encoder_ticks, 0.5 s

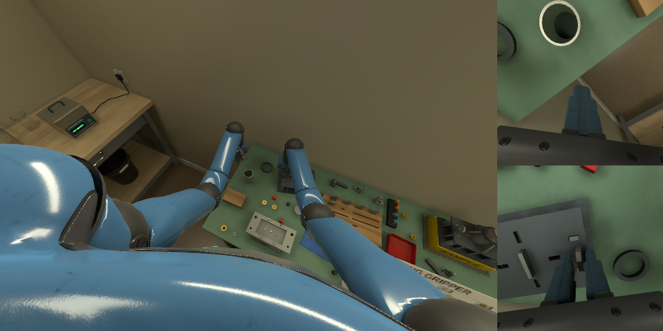R joints -19 32 56 0 -88 12, 590 -42 91, 0 1 -100, -11 99 1, 18. L joints 0 26 71 0 -96 30, 592 216 118, 0 0 -100, -50 86 0, 0. Torso joints 841. Base. Camera 97 18 902, 51 14 -85, 27 -96 0
1835,2410,2682,2052,1052,2188,18,2048,2341,2852,2047,955,2392,0,841,0,0,2048

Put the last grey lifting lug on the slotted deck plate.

1873,2360,2835,2053,947,2283,21,2047,2341,2852,2046,955,2393,0,841,0,0,2048
